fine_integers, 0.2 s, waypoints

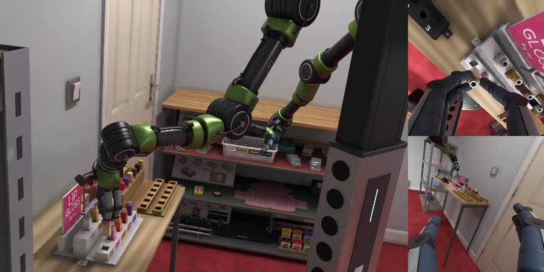R 469 -90 113, -3 100 1, 90 2 43, 126, tips 0 -75 146, 12 74 147, -12 74 147. L 131 758 119, -2 -1 -100, 100 -5 -2, 10, tips 0 14 144, 12 -14 146, -12 -12 146. Base. Camera -835 1248 705, 74 -60 -31, -61 -79 10
46885,-8998,11349,-9301,-15230,-15127,12610,0,-7487,14558,1152,7366,14673,-1151,7366,14673,13060,75764,11857,-22725,-21593,434,1036,0,1433,14447,1152,-1431,14648,-1151,-1195,14599,0,0,0

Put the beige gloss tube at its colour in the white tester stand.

46897,-9024,11336,-9286,-15212,-15137,12610,0,-7483,14560,1152,7360,14675,-1151,7360,14675,12550,76474,9326,-22664,-21541,398,0,0,135,13927,1151,-177,14146,-1152,-185,14194,-1,4,0
